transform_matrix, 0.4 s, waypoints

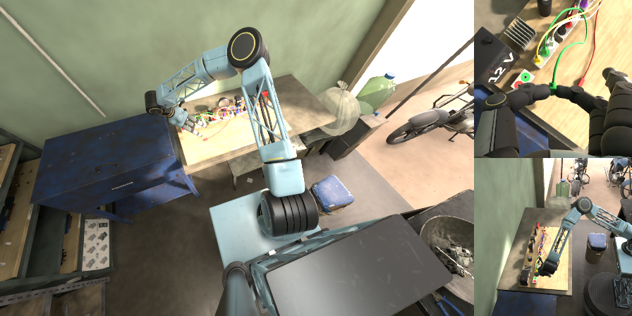R 741 230 124, 25 -39 -89, -78 -62 5, 5, tips 0 -16 157, 30 95 176, 0 12 160, -30 95 176. Camera 4 181 855, 49 -17 -86, -33 -94 0
matrix: 0.570 -0.783 0.251 0.741 -0.682 -0.621 -0.386 0.230 0.458 0.049 -0.888 0.124; gripper: 0.005; thumb: 0.000 -0.016 0.157; index: 0.030 0.095 0.176; middle: 0.000 0.012 0.160; ring: -0.030 0.095 0.176

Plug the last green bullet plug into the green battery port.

matrix: 0.423 -0.787 0.449 0.796 -0.478 -0.615 -0.627 0.250 0.770 0.050 -0.637 0.101; gripper: 0.000; thumb: 0.000 0.000 0.147; middle: 0.000 -0.016 0.140; ring: -0.030 0.094 0.176
